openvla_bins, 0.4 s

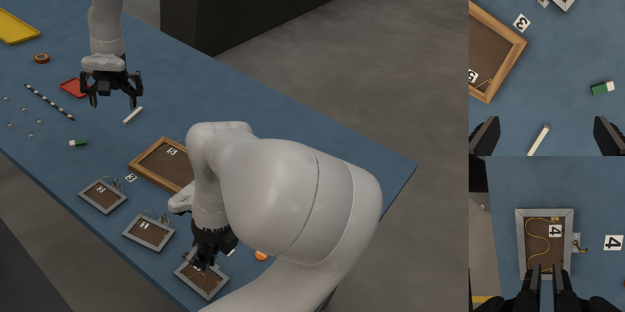R -54 209 846, -11 73 67, 62 -48 62, 11. L -304 -133 1051, -11 73 67, -99 -4 -12, 85. Camera 807, 11 -73 -67

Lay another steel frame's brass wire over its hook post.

123 145 147 128 128 128 33 128 128 128 128 128 128 255
